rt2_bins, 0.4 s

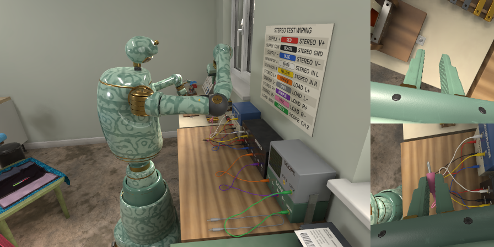R 482 -25 430, 4 63 -77, 100 -8 -1, 10. L 444 505 160, 39 1 -92, 1 -100 -1, 23. Base. Camera 58 -1135 707, 19 89 -41, 97 -24 -7

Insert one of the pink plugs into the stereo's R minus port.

0 130 128 176 141 126 102 254 128 128 128 128 128 128 202 128 128 128
